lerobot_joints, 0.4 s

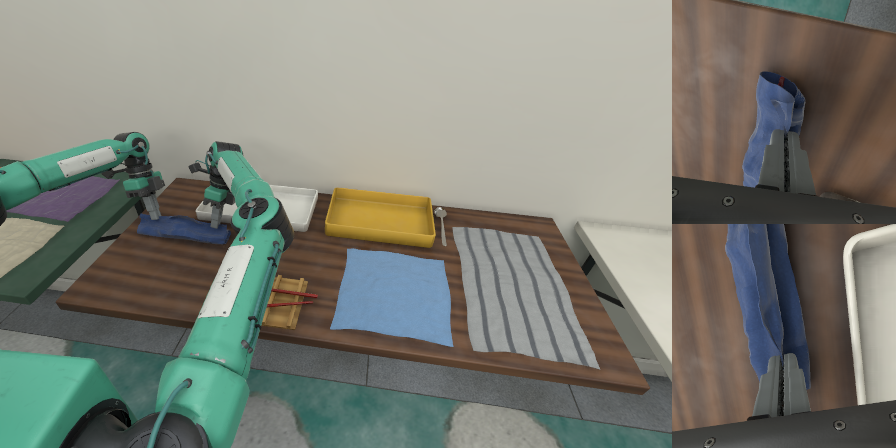R joints 96 4 -105 39 -56 91 -54, 740 -31 48, -26 22 -94, 96 -3 -27, 2. L joints 97 15 -106 41 -58 95 -68, 752 158 50, -27 -20 -94, 96 -7 -27, 2. Torso joints 472. Base. Camera -41 -431 698, 78 4 -62, 8 -100 4
{"right_j1.pos": 96.4, "right_j2.pos": 4.5, "right_j3.pos": -105.4, "right_j4.pos": 39.2, "right_j5.pos": -55.7, "right_j6.pos": 91.3, "right_j7.pos": -53.6, "right_grip.pos": 2, "left_j1.pos": 96.8, "left_j2.pos": 14.9, "left_j3.pos": -106.1, "left_j4.pos": 40.8, "left_j5.pos": -57.9, "left_j6.pos": 95.4, "left_j7.pos": -67.6, "left_grip.pos": 2, "t1.pos": 471.7, "forward.pos": 0.0, "left.pos": 0.0, "turn_left.pos": 0.0}

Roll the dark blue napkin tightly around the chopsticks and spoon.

{"right_j1.pos": 95.9, "right_j2.pos": 3.6, "right_j3.pos": -105.5, "right_j4.pos": 37.1, "right_j5.pos": -55.8, "right_j6.pos": 91.9, "right_j7.pos": -54.6, "right_grip.pos": 3, "left_j1.pos": 96.3, "left_j2.pos": 13.8, "left_j3.pos": -106.3, "left_j4.pos": 38.6, "left_j5.pos": -58.0, "left_j6.pos": 96.0, "left_j7.pos": -68.2, "left_grip.pos": 0, "t1.pos": 471.7, "forward.pos": 0.0, "left.pos": 0.0, "turn_left.pos": 0.0}
